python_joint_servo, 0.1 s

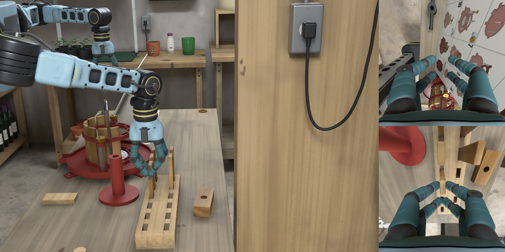R joints 90 68 -108 100 87 -72 45, 459 -343 130, 0 1 -100, 98 -21 0, 6, tips 19 -10 131, 19 13 132, -19 7 131, -19 -6 131. L joints 117 88 -118 128 90 -88 -141, 362 338 231, 0 0 -100, 100 -1 0, 21, tips 18 19 131, 19 -18 131, -19 -19 131, -19 19 131. Torso joints 748. Base. Camera 387 -1365 596, 16 93 -33, 98 -18 -3
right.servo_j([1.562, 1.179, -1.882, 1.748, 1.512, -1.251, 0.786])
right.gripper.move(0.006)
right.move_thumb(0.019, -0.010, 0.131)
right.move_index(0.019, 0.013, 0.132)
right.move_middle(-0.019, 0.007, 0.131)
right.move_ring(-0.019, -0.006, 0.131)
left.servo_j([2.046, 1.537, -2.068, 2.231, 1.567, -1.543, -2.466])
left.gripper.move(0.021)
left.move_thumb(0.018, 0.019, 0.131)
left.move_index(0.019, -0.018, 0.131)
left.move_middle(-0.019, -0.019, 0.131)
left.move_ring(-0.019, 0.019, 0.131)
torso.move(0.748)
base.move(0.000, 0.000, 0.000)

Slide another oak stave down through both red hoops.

right.gripper.move(0.000)
right.move_thumb(0.019, 0.003, 0.124)
right.move_index(0.019, -0.008, 0.121)
right.move_middle(-0.019, -0.015, 0.119)
right.move_ring(-0.019, 0.017, 0.118)
left.gripper.move(0.022)
left.move_index(0.019, -0.019, 0.131)
left.move_ring(-0.019, 0.020, 0.131)
